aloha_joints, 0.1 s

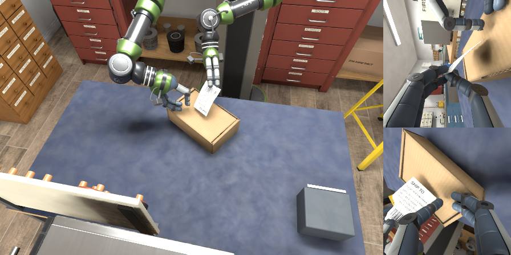R joints 6 27 46 65 -100 67, 556 -104 88, -11 49 -87, 19 -85 -50, 15, tips 0 -16 145, 12 16 147, -12 16 147. L joints -54 0 81 -46 -72 82, 499 -10 146, 95 30 -8, -9 2 -100, 0, tips 0 5 144, 12 -6 146, -12 -5 146. Torso joints 782. Base. Camera 1080 101 764, -53 -18 -83, -27 96 -4
[-0.950, -0.008, 1.411, -0.804, -1.255, 1.436, 0.00, 0.000, 0.005, 0.144, 0.012, -0.006, 0.146, -0.012, -0.005, 0.146, 0.100, 0.463, 0.799, 1.136, -1.746, 1.168, 0.12, 0.000, -0.016, 0.145, 0.012, 0.016, 0.147, -0.012, 0.016, 0.147, 0.782, 0.000, 0.000, 0.000]

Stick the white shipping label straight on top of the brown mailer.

[-0.948, -0.006, 1.409, -0.803, -1.254, 1.433, 0.00, 0.000, 0.002, 0.143, 0.012, -0.003, 0.145, -0.012, -0.003, 0.145, 0.098, 0.478, 0.755, 1.135, -1.735, 1.141, 0.20, 0.000, -0.016, 0.145, 0.012, 0.027, 0.149, -0.012, 0.023, 0.148, 0.781, 0.000, 0.000, 0.000]
